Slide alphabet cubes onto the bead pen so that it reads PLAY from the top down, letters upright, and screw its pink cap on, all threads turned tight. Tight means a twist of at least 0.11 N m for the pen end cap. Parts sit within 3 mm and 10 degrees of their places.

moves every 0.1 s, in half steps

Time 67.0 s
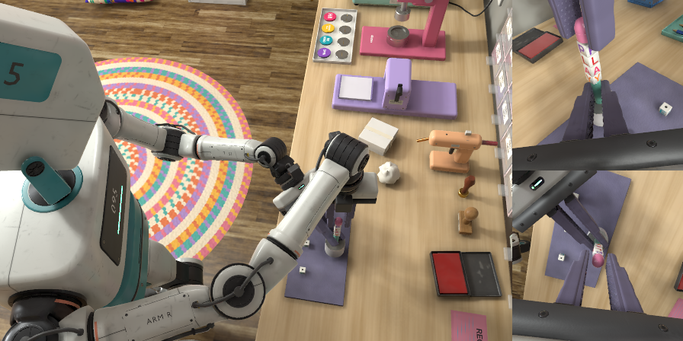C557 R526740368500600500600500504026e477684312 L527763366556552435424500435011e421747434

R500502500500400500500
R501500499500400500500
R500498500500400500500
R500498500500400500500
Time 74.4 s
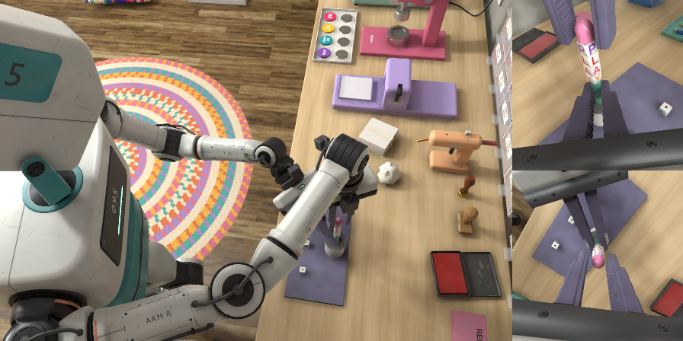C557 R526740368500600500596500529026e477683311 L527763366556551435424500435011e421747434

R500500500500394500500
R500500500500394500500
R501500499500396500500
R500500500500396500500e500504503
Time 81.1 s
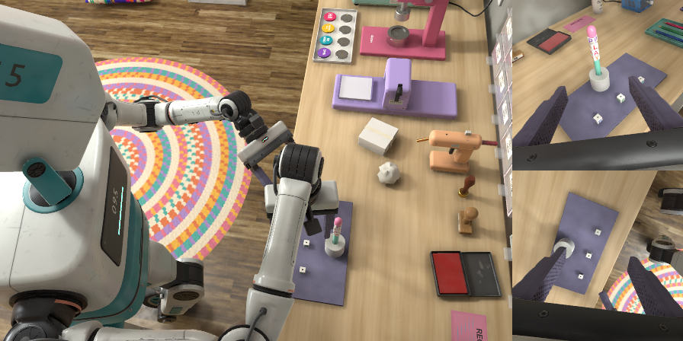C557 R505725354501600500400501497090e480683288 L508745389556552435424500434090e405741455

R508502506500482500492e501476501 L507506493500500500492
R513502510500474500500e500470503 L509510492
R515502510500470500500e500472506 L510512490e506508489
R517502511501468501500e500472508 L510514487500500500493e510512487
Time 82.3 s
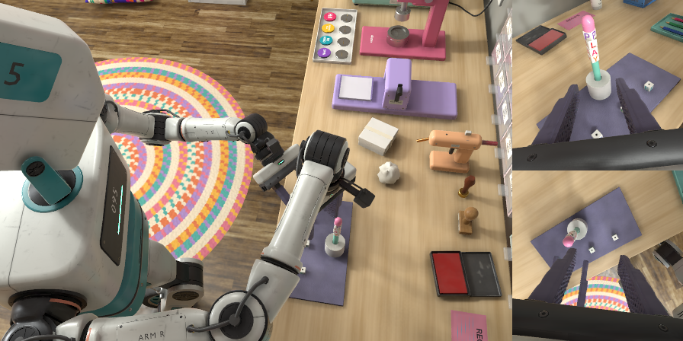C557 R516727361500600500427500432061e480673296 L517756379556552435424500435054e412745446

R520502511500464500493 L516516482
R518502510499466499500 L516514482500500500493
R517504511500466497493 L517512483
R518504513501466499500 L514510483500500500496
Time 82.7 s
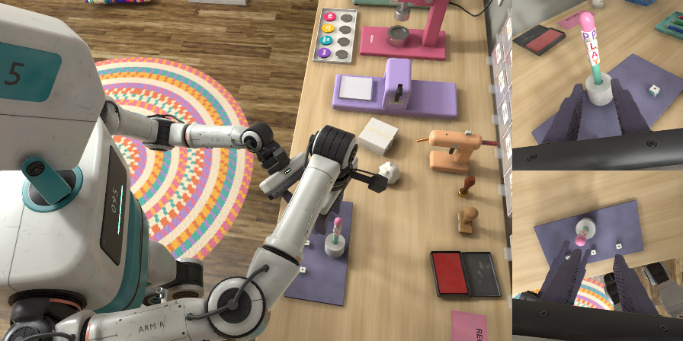C557 R520728364500600500448500415047e479673302 L520760375556552435424500435040e415746442

R518502513500466500492 L513510485500500500494
R518502513500464500500 L513508487
R517504511500464500495 L513504485
R517504511501466499500 L513504485
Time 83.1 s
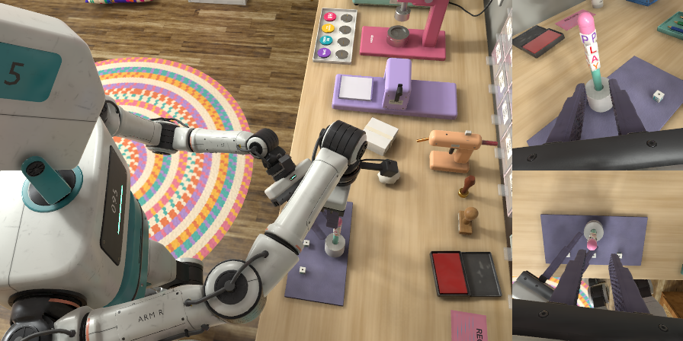C557 R524729366499600500472500404034e478672308 L523761371556552435424500435034e417746439

R517508511501466499500 L511504489
R511522506500464500500 L511504489
R506536503499464499496 L511504486
R503540500500470497500 L510504487
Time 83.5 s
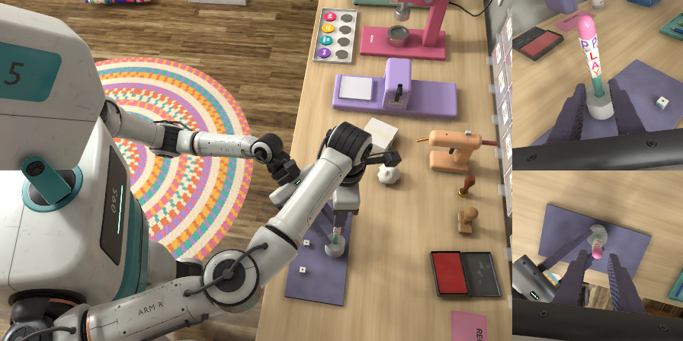C557 R526733368500600500499500400030e477674312 L526762368556552435424500435034e420747437

R500538500501474499500 L509504489
R500532500500484500500 L506504492
R500528500500494500500 L506502494
R500518503500498500500
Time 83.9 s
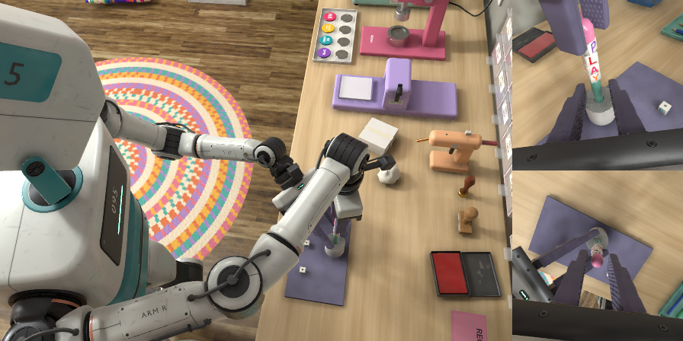C557 R526740368500600500512500401030e477678311 L527763366556552435424500435034e421747435

R500506500500500500497
hold
R501500499500500500493 L500500500500500500493
hold
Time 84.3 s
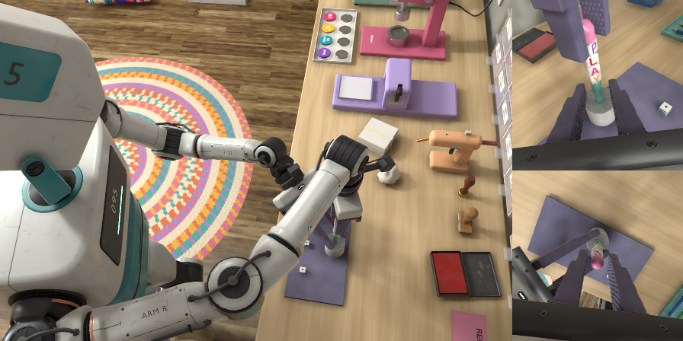C557 R526741368500600500513500401024e477678311 L527763366556552435424500435034e421747435

R500500500500500500493
L500500500500500500493
R500500500500500500493
L500500500500500500493
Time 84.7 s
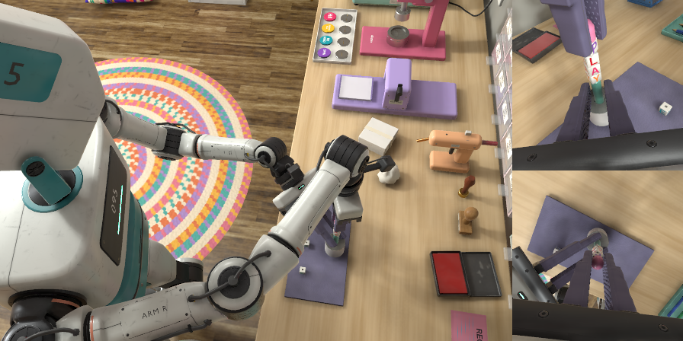C557 R526742368500600500513500401016e477678311 L527763366556552435424500435020e421747435

hold
L500500500500500500495
R500500500500500500494
hold
hold
L500500500500500500496
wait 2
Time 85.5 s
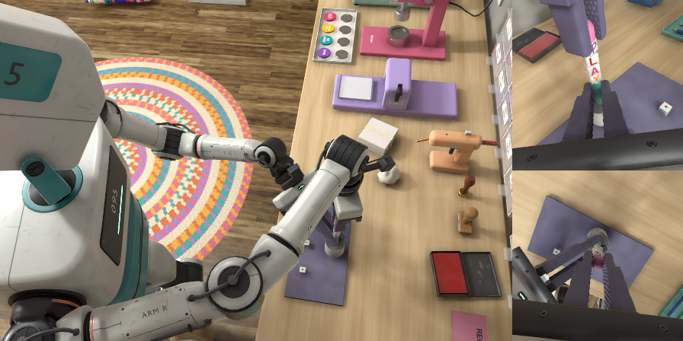C557 R526741368500600500513500401016e477678311 L527763366556552435424500435012e421747435

R500500500500538500500
R500500500500572500500
R500500500500552500500
R500500500500518500500
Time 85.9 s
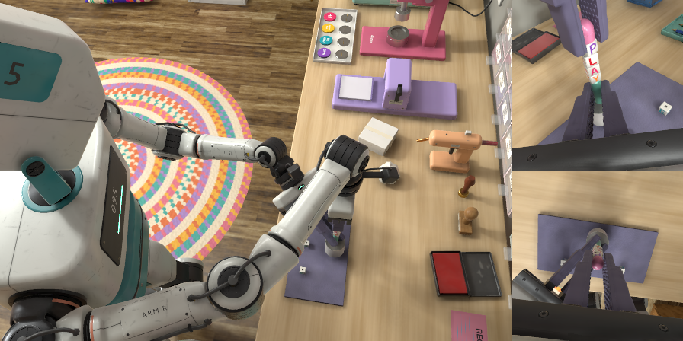C557 R526742368500600500480500402016e477678311 L527763366556552435424500435012e421747435

hold
hold
R500500500500526500500
R500500500500550500500
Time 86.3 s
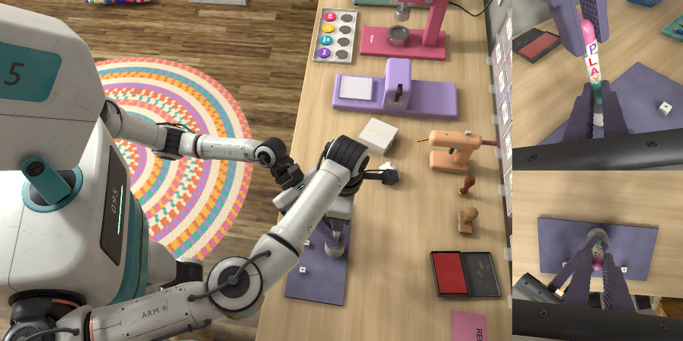C557 R526742368500600500470500404016e477679311 L527763366556552435424500435012e421747435

R500500500500558500500
R500500500500556500500
R500500500500536500500
hold
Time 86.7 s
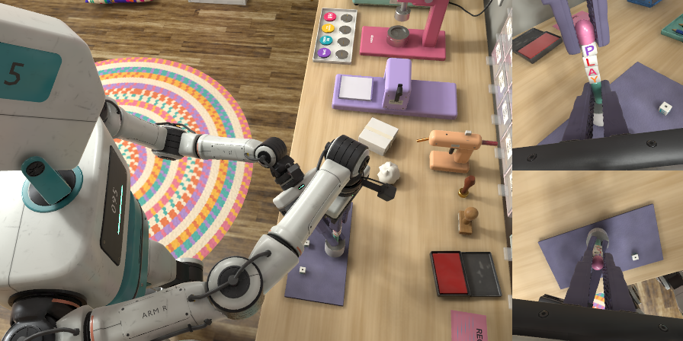C557 R526742368500600500438500422016e477679311 L527763366556552435424500435012e421747435

hold
R500500500500500500510
hold
hold
hold
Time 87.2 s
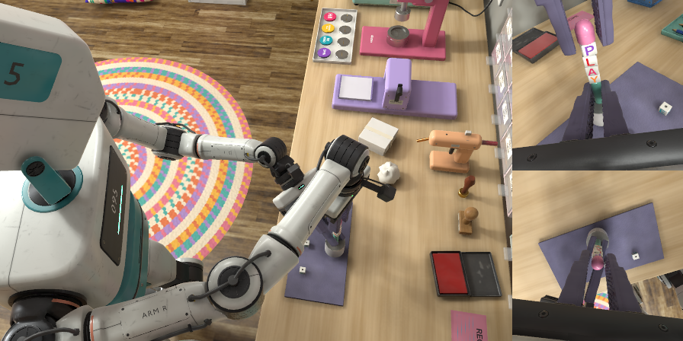C557 R526742368500600500437500422026e477679311 L527763366556552435424500435012e421747435

R500498500
R500492500
R500488500
R500492500
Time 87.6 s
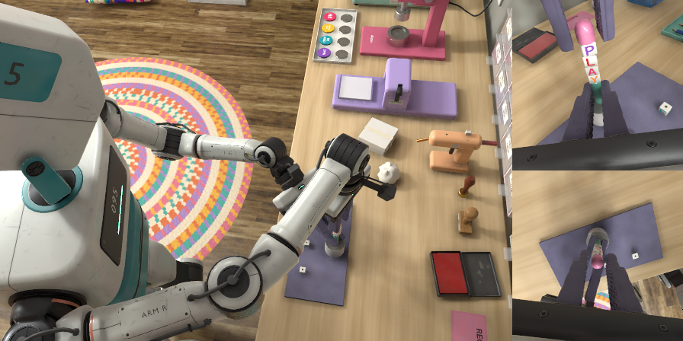C557 R526740368500600500437500422026e477678311 L527763366556552435424500435012e421747435

hold
hold
R500500500500500500474
hold
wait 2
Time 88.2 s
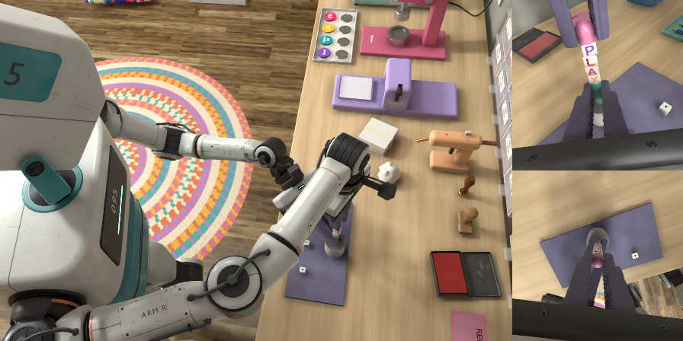C557 R526740368500600500437500422016e477678311 L527763366556552435424500435012e421747435

hold
hold
R500500500500506500500
R500500500500534500500
R500500500500564500500
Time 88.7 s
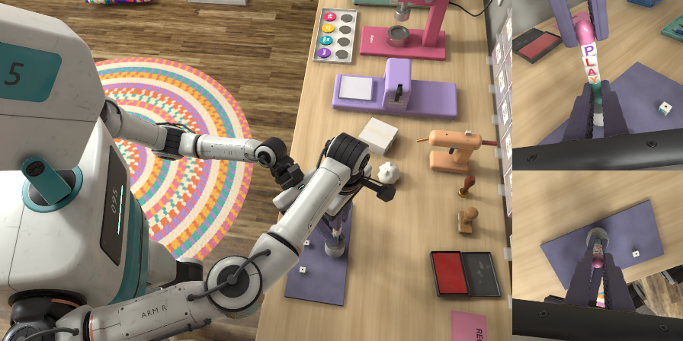C557 R526740368500600500429500429015e477678311 L527763366556552435424500435012e421747435

R500500500500578500500
R500500500500576500500
R500500500500548500500
hold
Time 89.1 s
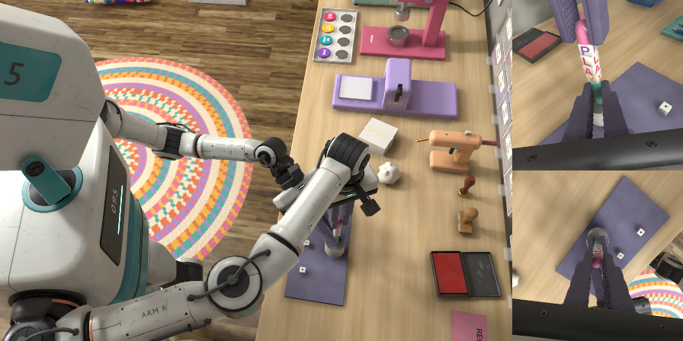C557 R526740368500600500404500471015e477678311 L527763366556552435424500435012e421746435

hold
hold
R500500500500500500517 L500500500500498500520
hold
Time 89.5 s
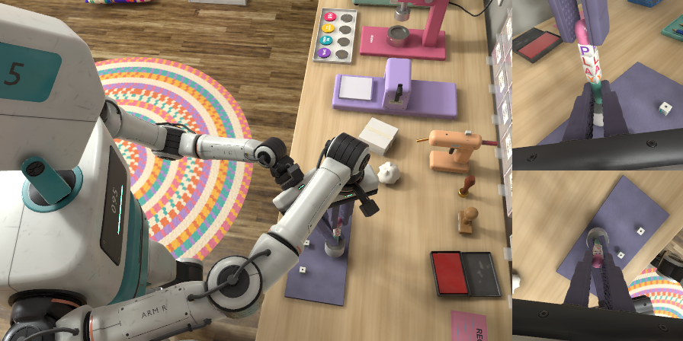C557 R526740368500600500404500471015e477678311 L527763366556552435424500434012e421747435

hold
hold
hold
hold
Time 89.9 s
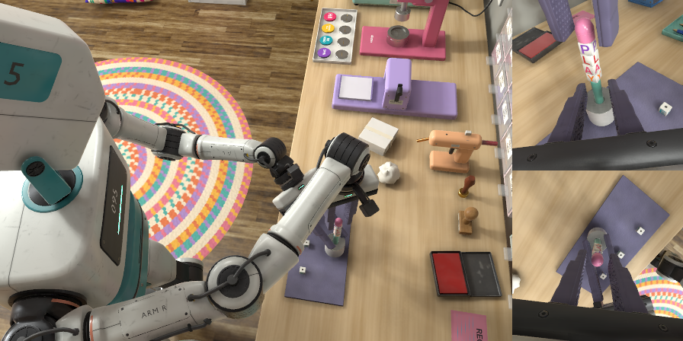C557 R526740368500600500404500472032e477678311 L527763366556552435425500434032e421747435

R500486500500500500505 L494496508
R500462500 L483492520
R483448491500500500521 L470486535500500500510
R456450473 L459480546e462500535
